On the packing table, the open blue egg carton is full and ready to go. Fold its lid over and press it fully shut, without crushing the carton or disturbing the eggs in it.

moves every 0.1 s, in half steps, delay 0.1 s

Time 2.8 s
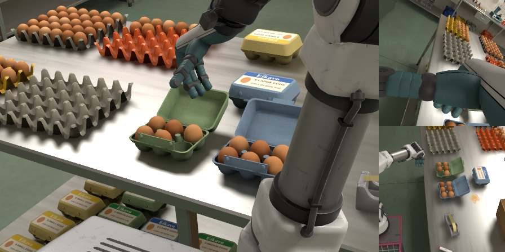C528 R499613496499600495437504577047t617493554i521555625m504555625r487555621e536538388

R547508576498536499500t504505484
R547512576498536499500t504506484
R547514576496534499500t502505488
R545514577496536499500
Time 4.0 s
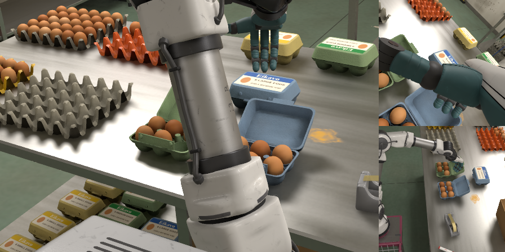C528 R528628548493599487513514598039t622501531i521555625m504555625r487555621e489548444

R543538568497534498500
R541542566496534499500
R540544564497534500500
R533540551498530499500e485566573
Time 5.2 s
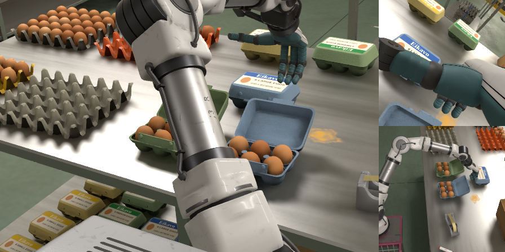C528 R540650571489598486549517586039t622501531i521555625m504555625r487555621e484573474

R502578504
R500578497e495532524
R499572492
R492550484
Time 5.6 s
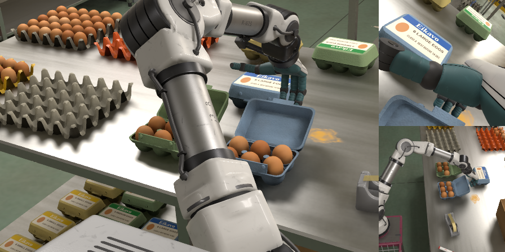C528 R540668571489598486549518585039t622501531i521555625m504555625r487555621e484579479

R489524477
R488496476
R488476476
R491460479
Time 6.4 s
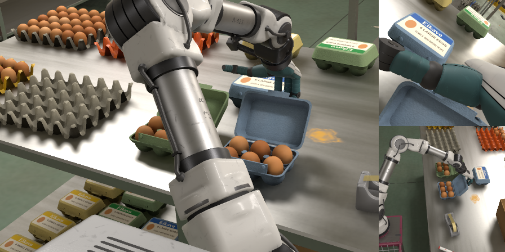C528 R535657561489598487549517585039t622501531i521555625m504555625r487555621e479568468

R471442447
R467458439
R464470434
R459484431
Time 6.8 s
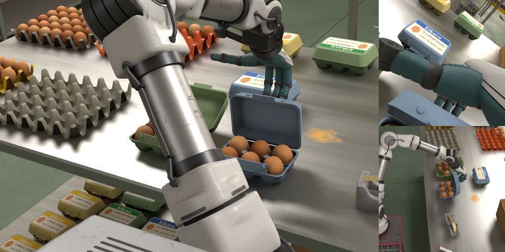C528 R527648549489599487549517585039t622501531i521555625m504555625r487555621e474560454

R462498433
R464514434
R465526435e477486456
R470534446
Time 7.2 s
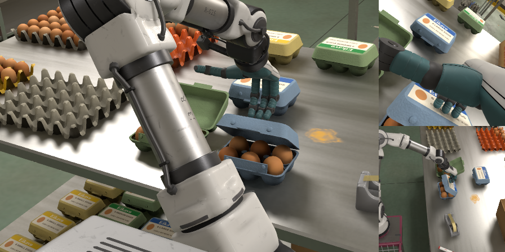C528 R519651535489599487549517585039t622501531i521555625m504555625r487555621e470554442

R478534459
R485530472
R491522481
R497516488
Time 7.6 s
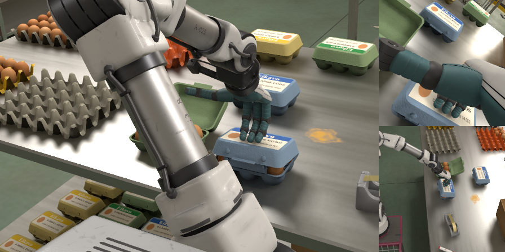C528 R515658528489598487549517585039t622501531i521555625m504555625r487555621e469553439

R497512493
Ri500499501
hold
hold
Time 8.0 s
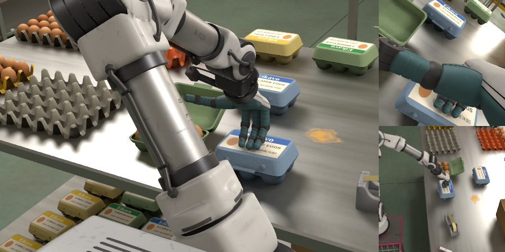C528 R515660528489598487549517585039t622501531i521554626m504555625r487555621e469553440

hold
R499458494t497496518i500514501m500515502r500515502
R497420493t481489549i500539500m500543500r500539501
R493400485t455485570i500546499m500544501r500544501e479490450
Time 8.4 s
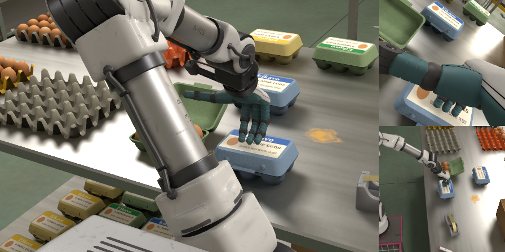C528 R515652527489598487549517585059t618496551i521569627m504571627r487570624e468552435

R490394480498500499500t426488568i500537497r501530499e478490445
R484396471t412498545m500516498r501517498e484488439
R485404467r500509498e489488440
R489442477
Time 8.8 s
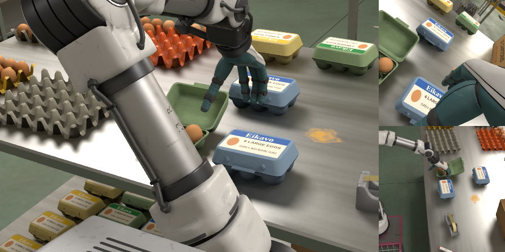C528 R512631522489599487550517585096t526486622i521605624m504605625r488604622e465549422

R497478490t490502501
Rt497501500
hold
hold
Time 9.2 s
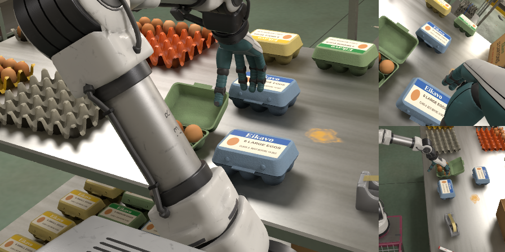C528 R511628521489598486550517585096t516487623i521605624m504606625r487607622e464549420

hold
hold
hold
hold
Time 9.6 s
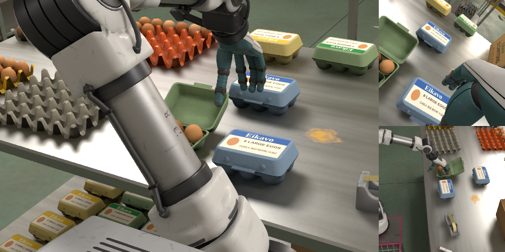C528 R511628521489598486549518585096t516488623i521605624m504606625r487607622e464549420

hold
hold
hold
hold
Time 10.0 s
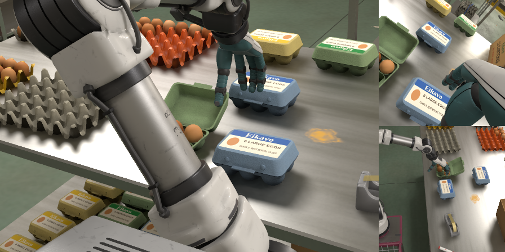C528 R511628521489598486549518585096t516488623i521605624m504606625r487607622e464549420

hold
hold
hold
hold
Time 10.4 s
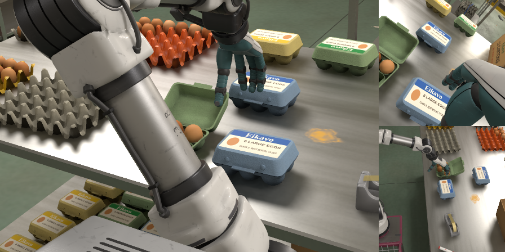C528 R511628521489598486549518585096t516488623i521605624m504606625r487607622e464549420

hold
hold
hold
hold
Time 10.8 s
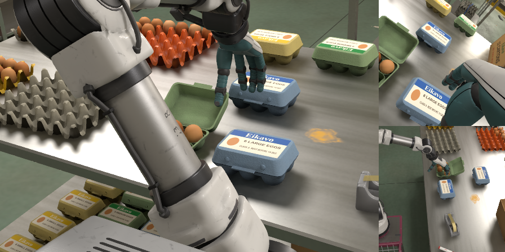C528 R511628521489598486549518585096t516488623i521605624m504606625r487607622e464549420

done
